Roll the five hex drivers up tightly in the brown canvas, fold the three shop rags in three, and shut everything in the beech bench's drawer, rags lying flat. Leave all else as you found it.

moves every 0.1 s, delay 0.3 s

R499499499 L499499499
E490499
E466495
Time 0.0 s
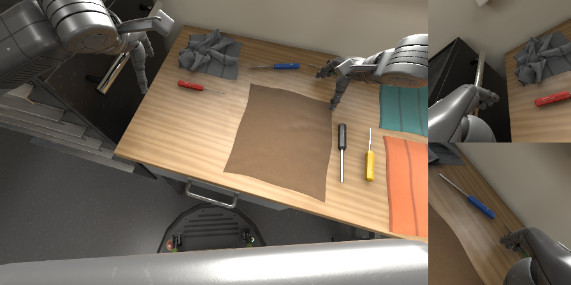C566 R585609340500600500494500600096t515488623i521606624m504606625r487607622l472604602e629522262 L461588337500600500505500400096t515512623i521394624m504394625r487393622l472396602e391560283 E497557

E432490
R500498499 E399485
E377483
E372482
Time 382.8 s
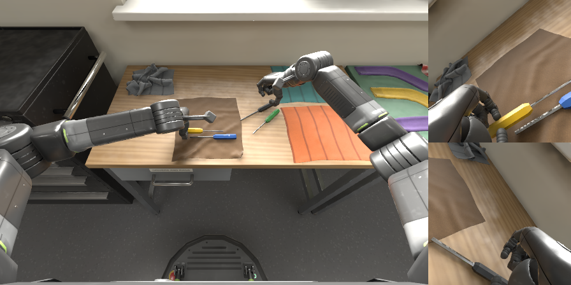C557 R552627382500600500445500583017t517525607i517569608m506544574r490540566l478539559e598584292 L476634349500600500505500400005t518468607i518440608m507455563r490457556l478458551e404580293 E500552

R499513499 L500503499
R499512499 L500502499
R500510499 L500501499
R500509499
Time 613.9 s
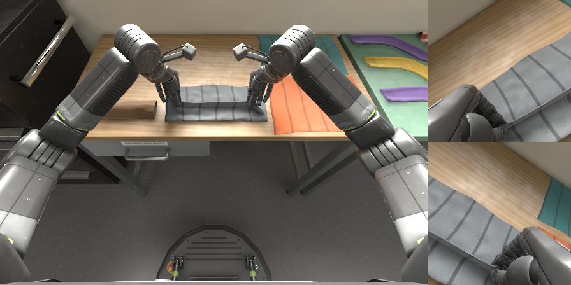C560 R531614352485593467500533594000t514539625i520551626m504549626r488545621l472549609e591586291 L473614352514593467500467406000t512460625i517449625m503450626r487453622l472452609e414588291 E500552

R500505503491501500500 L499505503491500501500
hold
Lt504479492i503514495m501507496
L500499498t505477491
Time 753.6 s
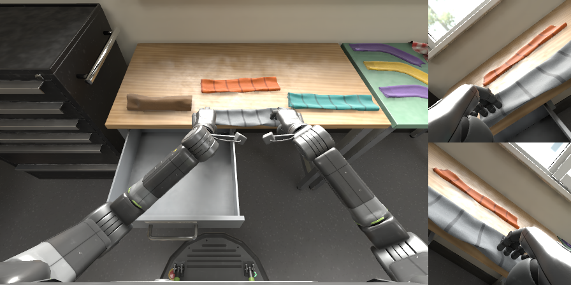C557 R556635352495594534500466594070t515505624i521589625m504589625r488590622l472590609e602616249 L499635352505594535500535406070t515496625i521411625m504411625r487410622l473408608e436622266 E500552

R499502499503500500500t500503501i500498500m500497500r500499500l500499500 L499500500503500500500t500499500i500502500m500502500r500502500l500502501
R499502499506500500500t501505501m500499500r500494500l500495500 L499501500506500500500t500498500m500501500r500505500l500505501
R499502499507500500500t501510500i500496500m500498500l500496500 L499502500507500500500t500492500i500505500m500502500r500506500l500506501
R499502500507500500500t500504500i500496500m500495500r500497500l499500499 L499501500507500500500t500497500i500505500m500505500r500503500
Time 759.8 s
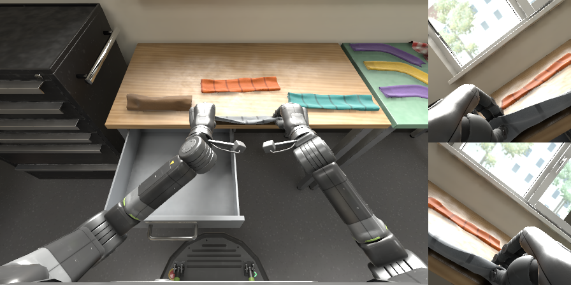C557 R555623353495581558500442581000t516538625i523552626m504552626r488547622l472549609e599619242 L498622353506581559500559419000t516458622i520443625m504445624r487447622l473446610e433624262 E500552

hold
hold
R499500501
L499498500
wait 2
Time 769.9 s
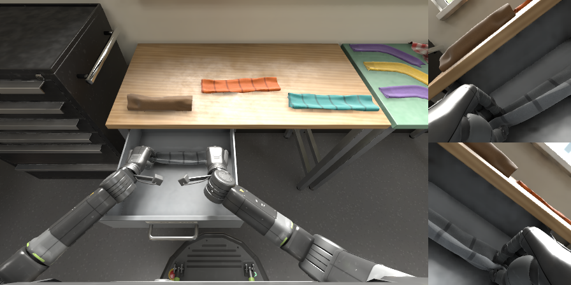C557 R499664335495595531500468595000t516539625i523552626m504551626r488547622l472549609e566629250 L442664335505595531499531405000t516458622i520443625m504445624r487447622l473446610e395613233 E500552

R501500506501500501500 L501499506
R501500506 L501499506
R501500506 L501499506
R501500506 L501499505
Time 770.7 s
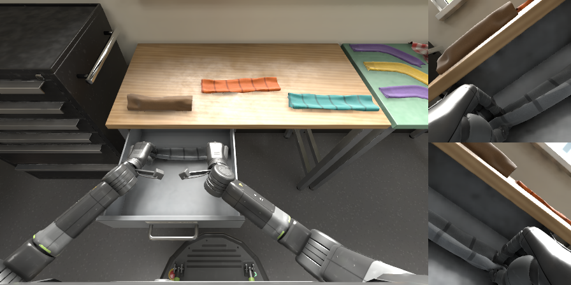C557 R499664340494594532501468595000t516539625i523552626m504551626r488547622l472549609e565628253 L442664340505595532500532405000t516458622i520443625m504445624r487447622l473446610e396614236 E500552

R501499506 L500500506
R500499506 L501499506
R500500505 L501499506
R501500505501500500500 L501499506
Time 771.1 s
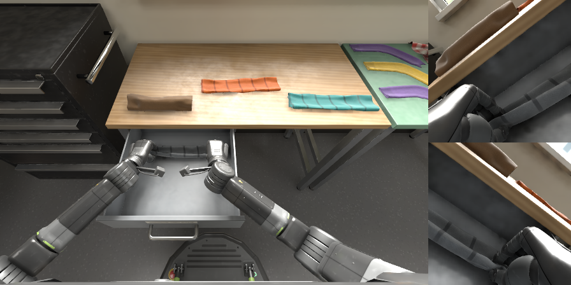C557 R499664343494594532501468595000t516539625i523552626m504551626r488547622l472549609e564628254 L442664343505594533500533406000t516458622i520443625m504445624r487447622l473446610e397615238 E500552

R501499506 L500499505
R501499506 L501499505
R501500506 L501499506
R501500506 L501499506e499498507
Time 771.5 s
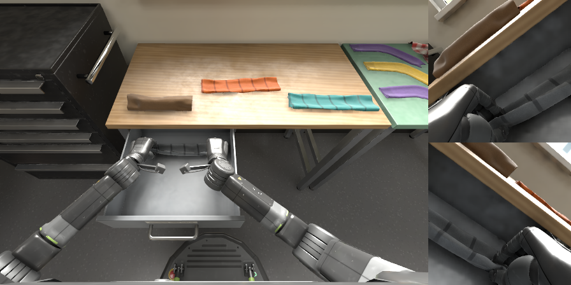C557 R499664345494594533501467594000t516539625i523552626m504551626r488547622l472549609e564627255 L442664345505594533500533405000t516458622i520443625m504445624r487447622l473446610e398615240 E500552

R501499506 L500499506
R501499506e501497507 L500499506
R501500506 L501499506
R501500506 L501499505501500500500
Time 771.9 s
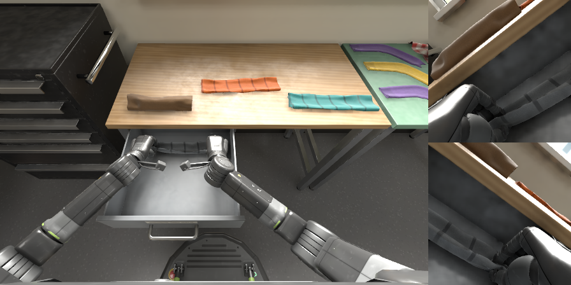C557 R499664347494594533501467594000t516539625i523552626m504551626r488547622l472549609e563627257 L442664347505594533500533406000t516458622i520443625m504445624r487447622l473446610e398615242 E500552

R501500505 L501499505
R501499505 L501499506
R501499505 L501499506
R501499505 L500499505
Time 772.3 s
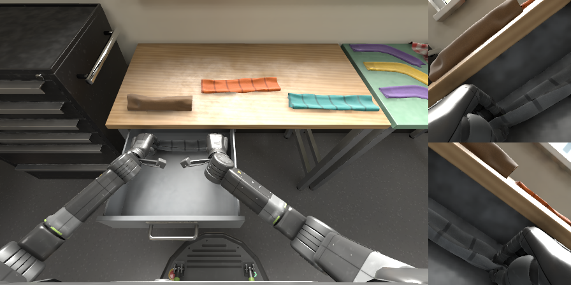C557 R499664350494594533501467594000t516539625i523552626m504551626r488547622l472549609e563626259 L442664350505594533500533406000t516458622i520443625m504445624r487447622l473446610e398615244 E500552

R501500504 L500499504
R501500503 L501499502
hold
hold
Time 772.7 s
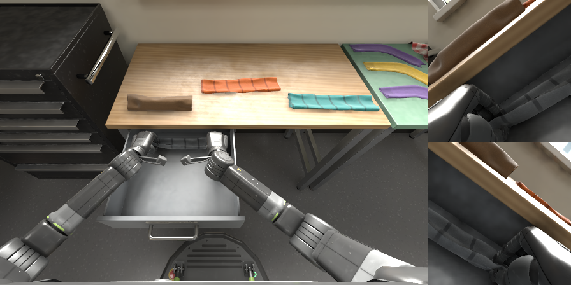C557 R499664352494594533501467594000t516539625i523552626m504551626r488547622l472549609e562625261 L442664352505594533500534406000t516458622i520443625m504445624r487447622l473446610e399615246 E500552

R501499498 L501498498
R501498496t501519493i497488495m501495497r500501500l500501500 L501497497499500500500t501492497i500507498m500502499r500499500l499499500
R501497496499500500500t500508497i498497498m500501499r500506500l499506501 L500496496t500502500i501500499m500497500r500494500l500494500
R501497496t499504499i499499499l500506500 L500496496499500500500t499507502i501498500m500495501r500492500
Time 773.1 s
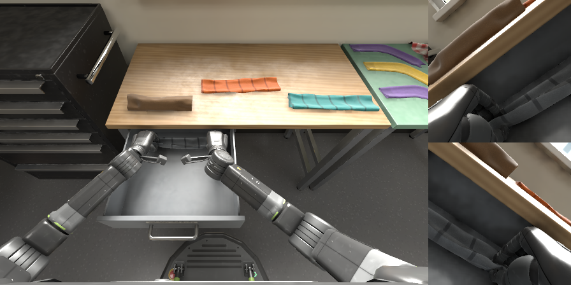C557 R499664352494594533501467594000t516539625i523552626m504551626r488547622l472549609e562625261 L442664352505594534500534406000t516458622i520443625m504445624r487447622l473446610e399615246 E500552

R501497497499500500500t499496499i500505499m500507500r500510500l500509500 L500497496499500500500t499514503i500491501m500489501r500490500l500488500
R500498496t499499499i500501499m500503500r500503500l501504500 L501497497499500500500t499509502i500495501m500496501r500495500l500494500
R500498497499500500500t500493499i499506499m501508500r500506500l500507500 L502498496499500500500t500509500i500493500m500493500r500493500l500493500
R501498496t500497500i500502500m500502500r500502500l500503500 L501498496499500500500t500502500i500499500m500499500r500498500l500498500
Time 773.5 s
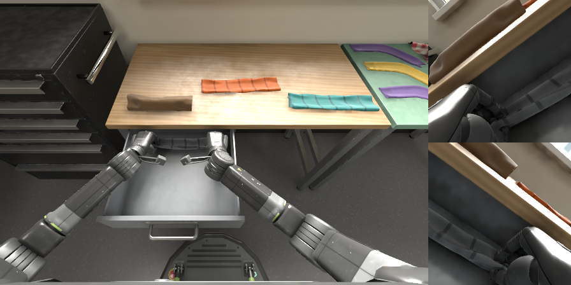C557 R499664351494595532501468595001t515539625i521555626m504554625r488554622l472555609e563625260 L442663351505595532500532405011t515465624i521439625m504439625r487439622l473439610e398614246 E500552

R501498496499500500500t500493500i500507500m500506500r500508500l500508500 L500498496499500500500t500506500i500494500m500494500r500494500l500493500
R501499496t500497500i500503500m500502500r500504500l500504500 L500498497499500500500t500502500i500498500m500498500r500498500l500497500
R500498497499500500500t500493500i500508500m500508500r500508500l500508500 L501498496499500500500t500507500i500493500m500493500r500493500l500493500
R501498496t500498500i500502500m500502500r500502500l500502500 L501498496499500500500t500502500i500499500m500499500r500498500l500498500
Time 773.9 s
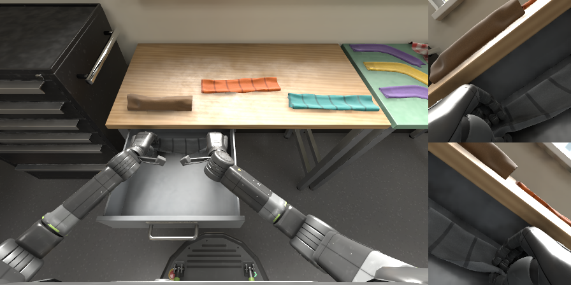C557 R499663349495595531501469595012t515533624i521560625m504560625r487560622l472562609e563626260 L442663349505595531500531405024t515473624i521434625m504433626r487433622l473431610e397613245 E500552

R501499496499500500500t500494500i500506500m500507500r500506500l501506500 L501498496499500500500t500506500i500494500m500494500r500494500l500494500
R501500496498500500500t500497500i500502500m500502500r500502500l501502500 L501499497499500500500t500502500i500498500m500498500r500498500l500498500
R500498497t500492500i500507500m500507500r500507500l500507500 L501499497499500500500t500507500i500493500m500493500r500493499l500494499
R500498497t500498500i500502500m500502500r500502500l500502500 L501499498498500500500
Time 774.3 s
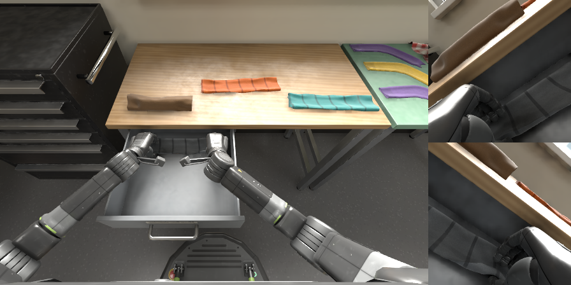C557 R499663348495595529501471596024t515528624i521566625m504566625r487567622l472569609e563626259 L442662348505595529500529404034t515478624i521429625m504428626r487428622l473426610e396613245 E500552

R500498496499500500500t500493500i500507500m500506500r500507500l500507500 Lr500496500
R501499496t500493500i500507500m500507500r500507500l500507500 L501498499
hold
Ri500503500l500503500
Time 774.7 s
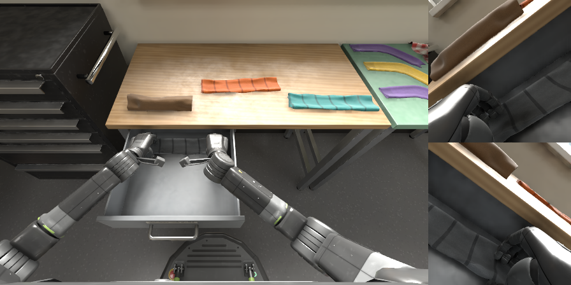C557 R499662346495596528501472596035t515522624i521572625m504572625r487572622l473574609e563626259 L442662347505596527500527404047t515484624i521422625m504422626r487421621l473420609e396612245 E500552

hold
hold
R501497499t500498500i500502500m500502500r500502500l500502500 L500497499t500502500i500498500m500498500r500498500l500497500
R501494497499500501500t500497500 L501494496499500500500
R501489494t500495500i500505500m500505500r500505500l500504500 L501490493498500501500t501504500i500496500m500496500r500496500
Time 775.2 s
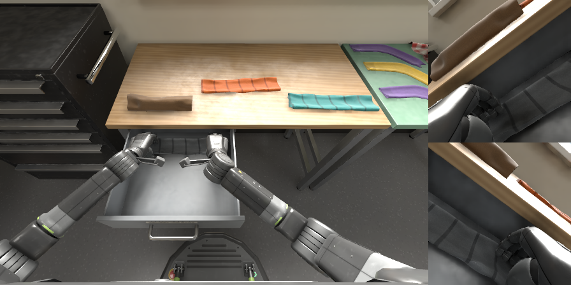C557 R499662346495596527501473596047t515516624i521578625m504578625r487578622l472581609e563626258 L442662346505596527500527404048t515485624i521422625m504421626r487421622l473420609e396612245 E500552

R500485492498500500500t501498500i500502500m500502500r500502500l500502500 L501486491498500501500t501502500i500498500m500498500r500498500l500498500
R501483491497500499500t501495500i500505500m500505500r500505500l501502500 L501483490498500500500t500505500i500495500m500495500r500495500l500497501
R500480491497499500500t500498500i500502500m500502500r500502500l500502500e503498505 L501480490497500500500t500502500i500498500m501498500r500498500
R501476492495499500500t500494500i500506500m500506500r500506500l500506499 L500476491495500500500t500506500i500494500m501495500r500495500l500495500
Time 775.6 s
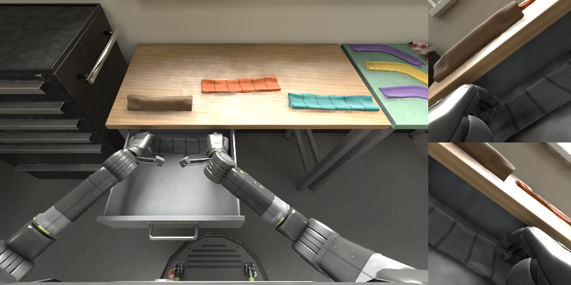C557 R499659344494596526501474597055t514512624i521582625m504582625r487582622l472584609e564626258 L442659345505597526500526403054t515488624i521419625m504418626r487418622l473417609e394611244 E500552

R501473493494500500500t500498500i500502500m500502500r500502500l500503500 L501473493494500500500t500502500i500498500m500498500r500498500l500498500
R501472494493500500500t500495500i500504500m500504500r500504500l500503499 L501472494493500500500t500505500i500496500m500496500r500496500l500497499
R500472494493500500500t500497500l500501500 L501471494493500500500t500503500l500498499e490485514
R501472495493500500500l500502499 L501472494493500500500
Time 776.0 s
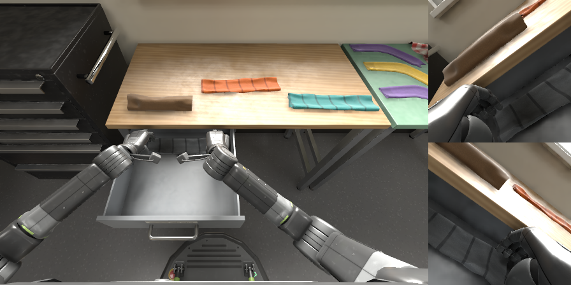C557 R499649340494598519500481598065t515507624i521587625m504587625r487587622l472590609e564625260 L442649340505598519500519402064t515493624i521413625m504413626r487413622l473411609e389607245 E500552

R501475495493500500500l500501500 L501474495493500500500
R501480496495500500500 L501480496495501500500
R500487497497500500500 L501487497497501500500
R501494499 L501494498
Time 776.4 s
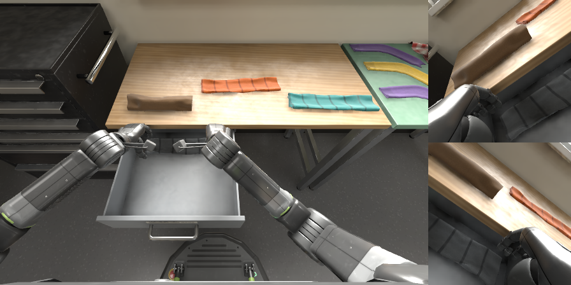C557 R499638337494599509500491600070t515504624i521589625m504589625r487589622l473590609e561624265 L442638337505599509500509400069t515495625i521411625m504411626r487411622l474412609e386601251 E500552

R501497499
hold
hold
R503497500499500500500e505497506 L503496500499500500500
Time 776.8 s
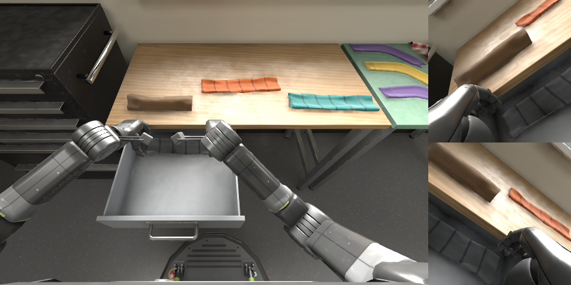C557 R499635336494600507500493600070t515504624i521589625m504589625r487589622l472591608e560623266 L442635336505600507499507400069t515495625i521411625m504411626r487410622l474412609e385600252 E500552

R507493501498500500500e510494511 L506492501498499500500
R513488502497500500500e514490516 L511487502497499500500
R517483503496500500500e518487520 L515482503496500500500
R522479504494500500500e523482524 L520478504495500500500
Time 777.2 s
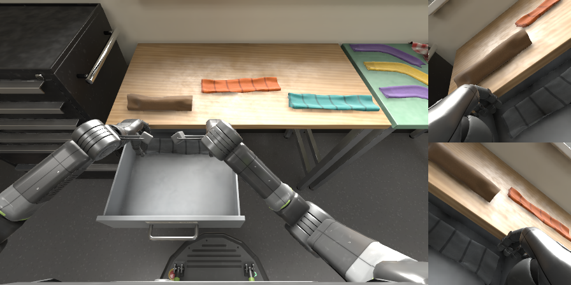C557 R501633336495600506500494600070t515504624i521589625m504589625r487589622l472591608e562622269 L443634336505600505500505400069t515495625i521411625m504411626r487410622l474412609e386600253 E500552

R526478505494500500500e527479524 L524477505494500501500
R531480508495500500500e527482517 L530480508495500500500
R535484510496500500500e524488508 L534484511496500500500
R539489513e525491502 L538488513
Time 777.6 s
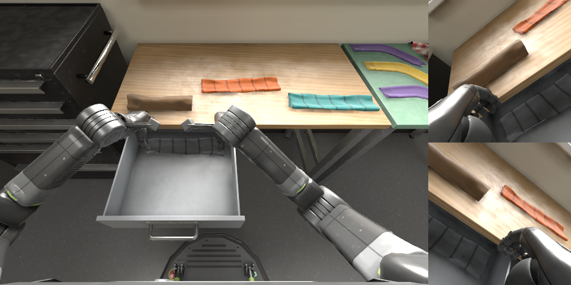C557 R507627337495600499500501600070t515504624i521589625m504589625r487589622l472591608e568617275 L449627338505600500500499400069t515495625i521411625m504411626r487410622l474412609e390601260 E500552

R542492515 L541491515
R544493516 L544493516
R544493516 L544493516
R543494516 L543494516
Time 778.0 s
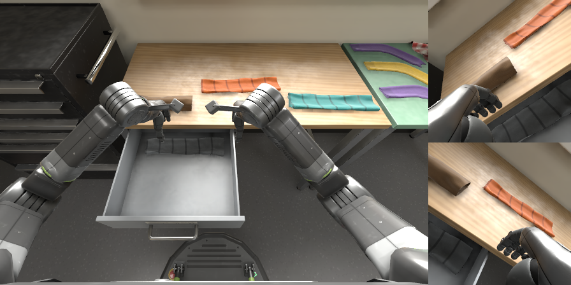C557 R524621343495600495500505600070t515504624i521589625m504589625r487589622l472591608e582610279 L466621343505600494500494400069t515495625i521411625m504411626r487410622l474412609e406602277 E500552

R542494517 L542494517
R537495520 L538495519
R531497523 L531497522
R522500528 L521500526
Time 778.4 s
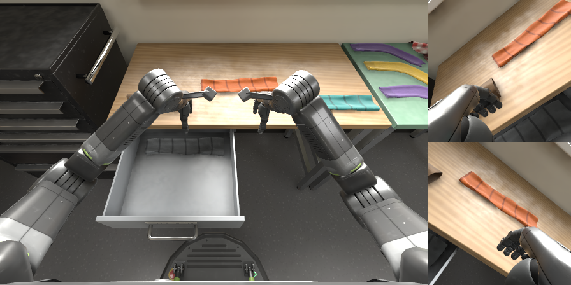C557 R543619350495600495500505600070t515504624i521589625m504589625r487589622l472591608e592606277 L484619351505600494500494400069t515495625i521411625m504411626r487410622l474412609e422602288 E500552

R513501532 L514502530
R506503535e486493517 L508503533
R504504537 L505504534
R503504538 L504504535
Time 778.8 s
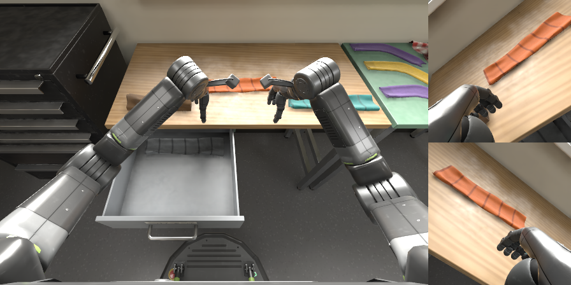C557 R552619360494600494500506600070t515504624i521589625m504589625r487589622l472591608e594603279 L494618360505600494500494400069t515495625i521411625m504411626r487410622l474412609e431599293 E500552

R503504538 L504504535e517482512
R502504538 L504504535e519480513
R502504538 L503505535
R502505536 L503505533
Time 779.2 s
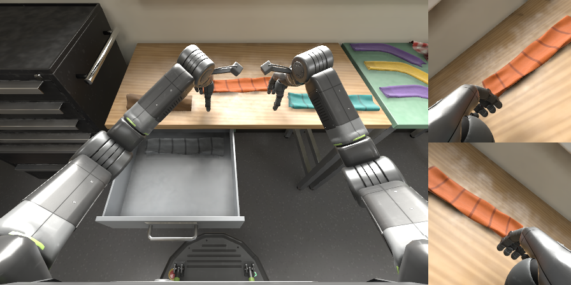C557 R555621378494600494500506600070t515504624i521589625m504589625r487589622l472591608e587597289 L497621377505600494500494400069t515495625i521411625m504411626r487410622l474412609e441591300 E500552

R502505532 L503505529e524475510
R501506524 L502506523e519475509
R500506517 L500506516e515480507
R500508509 L499508508e510489503
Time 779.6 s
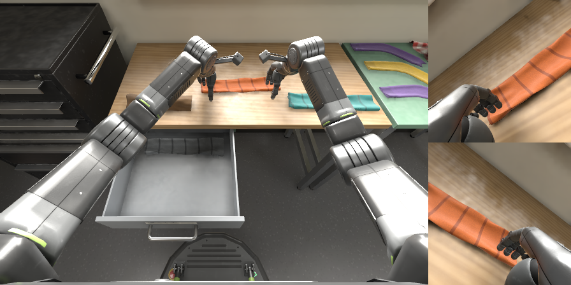C557 R556624394494600494500506600070t515504624i521589625m504589625r487589622l472591608e579589297 L499624391505600494500494400069t515495625i521411625m504411626r487410622l474412609e451582304 E500552

R499507504 L499508503e507495502
R499508500 L499507501e505497501
R499507500 L499506500e504497501
R499504500 L499504500e503496501
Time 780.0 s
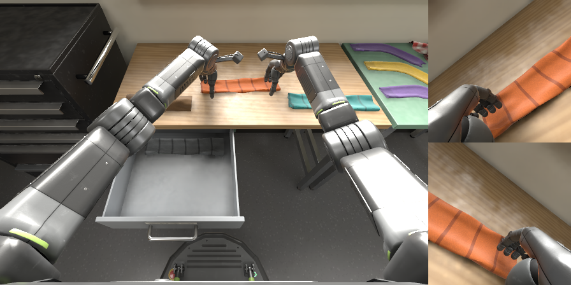C557 R557628399494600495500506600070t515504624i521589625m504589625r487589622l472591608e575585300 L499628396505600494500494400069t515495625i521411625m504411626r487410622l474412609e456576306 E500552

R499501499 L498502499
L499500499
R500499499
hold
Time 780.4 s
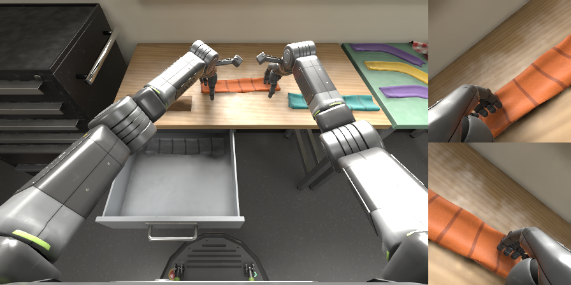C557 R556630399495600495500505600070t515504624i521589625m504589625r487589622l472591608e574586300 L499630396505600495500495400069t515495625i521411625m504411626r487410622l474412609e456575306 E500552

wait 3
R498498498 L498499498
L497498497
R498498498 L497498497
hold
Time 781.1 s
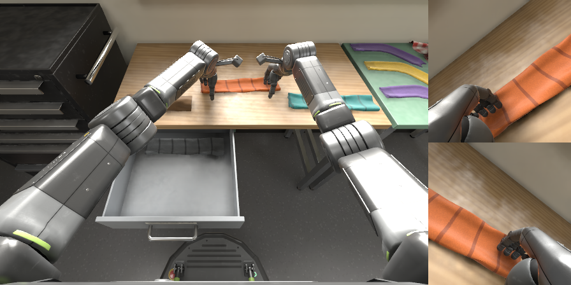C557 R557630399495600495500505600070t515504624i521589625m504589625r487589622l472591608e574586300 L500630396505600495500495400069t515495625i521411625m504411626r487410622l474412609e456575306 E500552

hold
hold
hold
R499499498 L499500498
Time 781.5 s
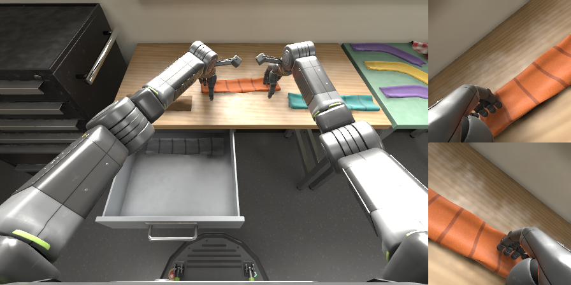C557 R556630399495600495500505600070t515504624i521589625m504589625r487589622l472591608e574586300 L499630396505600495500495400069t515495625i521411625m504411626r487410622l474412609e455576306 E500552

R499500498
R500501498 L499500498
R500501498 L500500498
R499502496 L500501496
R499502492 L499501493
R499501487 L499500488
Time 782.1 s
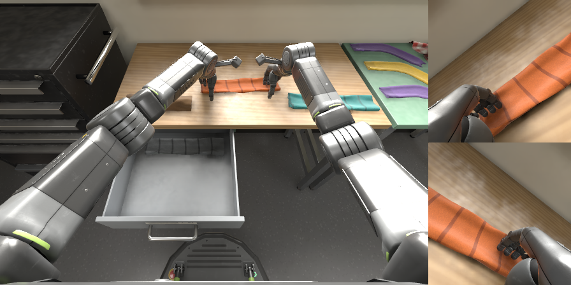C557 R556631399495600495500505600070t515504624i521589625m504589625r487589622l472591608e574587300 L499631396505600495500495400069t515495625i521411625m504411626r487410622l474412609e455576306 E500552

R500501483 L498500484
R500501479 L498500481
R500501476m500498500 L498500479
R500501475 L499500478
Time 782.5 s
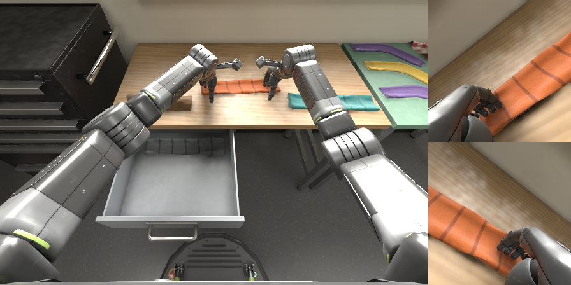C557 R556631396495600496500504600071t515504624i521589625m504591625r487589622l472591608e576589298 L499631393505600495500495400070t515495625i521411625m504410625r487410622l474412609e452578305 E500552

R500501476m500498500 L499500478m499501500
R500500476m500498500 L499500478
R499500476 L499500478
R499501476 L499500479m500502500
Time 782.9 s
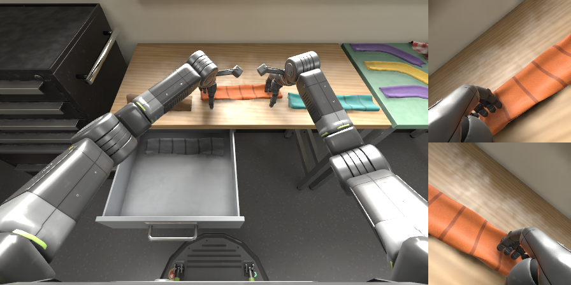C557 R556631387495600496500504600071t515504624i521589625m504590625r487589622l472591608e582596292 L499631385505600496500496400070t515495625i521411625m504410625r487410622l474412609e444584303 E500552

R499501476 L500500479
R500500476m500498501 L499500479
R500500476 L499500479
R500500476 L499499479
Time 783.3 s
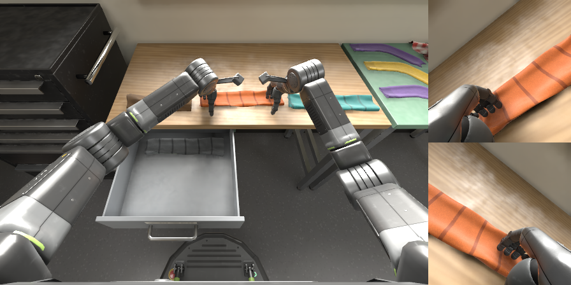C557 R556631376495600496500504600070t515504624i521589625m504589625r487589622l472591608e588602284 L499631375505600496500495400069t515496624i521411625m503411625r487410622l474412609e437589300 E500552

R499501477 L500500479m501501500
R499501477500500500500 L499500480501501500500
R499502478502500500500m501499500 L499501481503501500500
R500503479505500500500 L499502481506500500500
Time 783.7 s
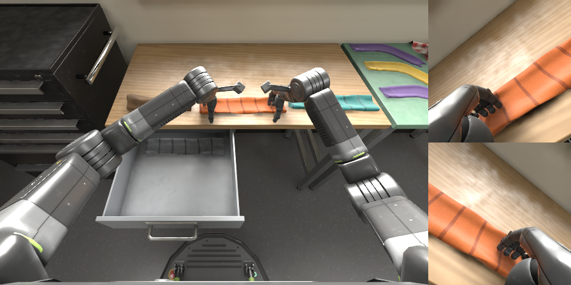C557 R556631367495600496500504600070t515504624i521589625m504589625r487589622l472591608e592606278 L499631366505600495500495400069t515496624i521411625m504411625r487410622l474412609e433593298 E500552

R500504481508500500500 L499503483508500500500m499500500
R499505482511500501500 L500504484511500500500
R499505483513500500500m499499500 L500504484513500500500
R499506484514500500500 L500504484514500499500
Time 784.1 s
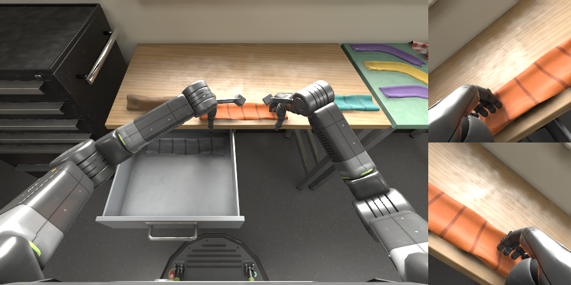C557 R556631360495600502500498600070t515504624i521589625m505589625r487589622l472591608e595609271 L499632360505600502500502400069t515496624i521411625m505411625r487410622l474412609e429596295 E500552

R500506485514500500500 L499504486514500499500
R500505486512500500500m500499500 L499505488512500500500
R499504489509500500500 L499504490510500500500
R499503493506500500500 L500503493507500500500
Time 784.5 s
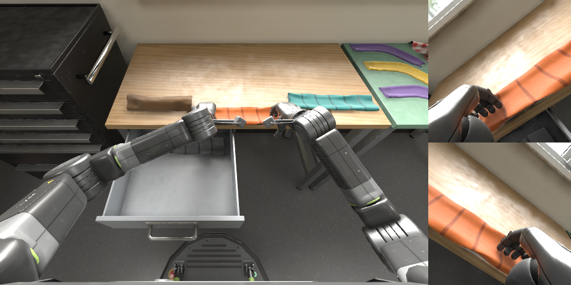C557 R556634354495597524500476597070t515504624i521589625m504590625r487589622l472591608e600615255 L499634354506597523500524403069t515496624i521411625m504411625r487410622l474412609e423603287 E500552

R499502496504500500500 L500501496m501500500
L500500498501500500500
hold
hold
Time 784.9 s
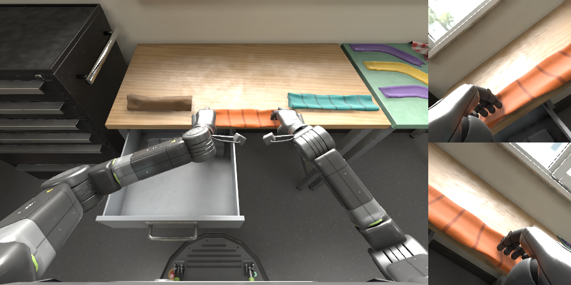C557 R556635352495594533500467594071t515504624i521589625m504590625r487589622l472591608e600617248 L499635351505594534500534406069t515496624i521411625m504411625r487410622l474412609e422606284 E500552

R499501499503500500500t500502500i500498500m500497500r500499500l500498501 L499500500503500500500t500499500i500501500m500502500r500501500l499498500
R499502499506500500500t500504500m500499500r500495500l500495501 L499501500506500500500t500497500m500501500r500506500l499502500
R500502499507500500500t500509500i500496500m500498500r500494500 L499502500507500500500t500491500i500504500m500502500
R500501500507500500500t500504500i500495500m500495500r500497500l500497500 L499501500508500500500t500496500i500505500m500505500r500503500
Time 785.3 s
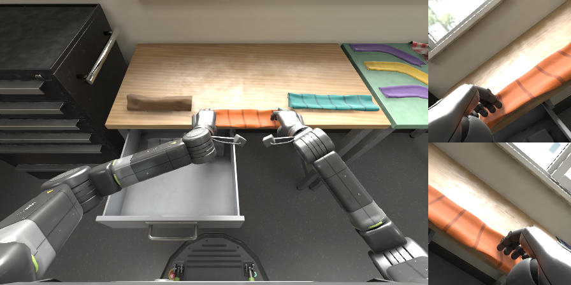C557 R556635351495593536500464593070t515505624i521589625m504590625r487589622l472591609e600617246 L499635351505593535500536407069t515495624i521411625m504411625r487411622l473412609e422606284 E500552

R500501500507500500500t500503500i500495500r500497500l500498500 L499501501508500500500t500496500i500505500r500502500l500502500
R499501500507500500500t500503500i500495500m500495500r500495500l500496500 L500501500507500500500t500496500i500505500m500505500r500504500l500504500
R499501500507500501500i500495500m500495500 L499500500507500500500i500504500m500505500
R499500500508500500500t500504500i500495500m500495500r500495500l500497500 L499500500508500499500t500498500i500502500m500501500r500505500l500504500
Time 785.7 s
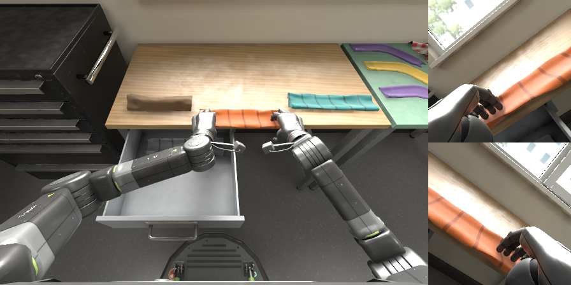C557 R556636352495589545500455589060t515511624i521584625m504586625r487584622l472585609e598619242 L499636352505589546499546411058t515489625i521416625m504415625r487416622l473415610e421608281 E500552

R499500500508500500500t500504500i500495500m500495500l500497500 L499501500508500499500t500493499i500505500m500502500r500505500l500504500
R499500500507500500500t500504500i500495500m500495500r500495500l500497500 L500501500507500500500t500497500m500504500r500504500
R500500501507500500500t500504500i500495500m500495500r500497500l500497500 L500500501508500500500t500496500i500505500r500503500l499503500e500501499
R500500502508500500500t500504500i500495500m500495500r500496500l500497500 L500500502508500500500t500497500i500505500m500505500r500504500l499503500
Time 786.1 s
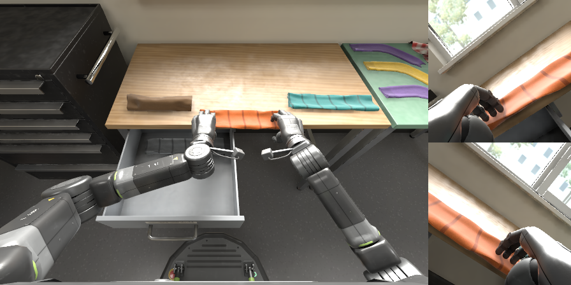C557 R556636352495584554500446584051t515515624i521579625m504582625r487579622l472581610e596621238 L499636352506584554500554416051t515486624i521420625m504418625r487421622l473420610e421610280 E500552

R500500502508500500500t500504500i500496500m500495500l500496500 L499499502507500500500t500496500i500504500m499505500l500503500
R499500502507500500500t500504500i500495500m500495500r500495500 L499499502507500500500t500496500i500505500m499505500r500505500l500504500
R499500502507500500500t500504500m500495500l500496500 L499500502508500500500t500496500i500504500m500505500l500504500
R500499502507500500500t500501500i500498500m500499500r500495500l500494500 L500500502507500500500t500496500i500505500m500505500r500505500l500504500
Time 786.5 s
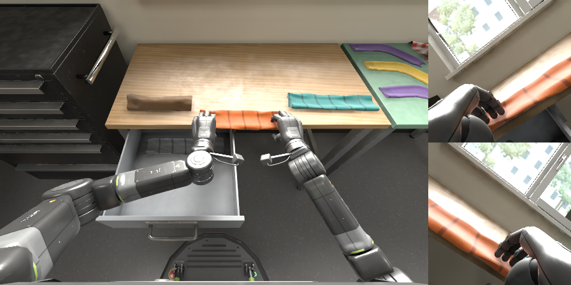C557 R556636353494577564500436577039t515520624i521573625m504575625r487573622l472576610e591624233 L499636354505577564500564423039t515480624i521427625m504425625r487426622l472424610e421611278 E500552

R500499501t500507499i500496499m500498499r500495500l500494500 L500499502504500500500t500496500m500505500l500504500
R500498502t500504500i500495500m500495500l500497500 L500498502t500498500m500501500r500505500l500506500
R500497503t500503500l500497500 L500497502t500492499i500505499m500502500r500505500l500506500
R499497502t500502500i500496500m500496500r500496499l500495500 L500497502t500496500i500505500m500505500r500505500
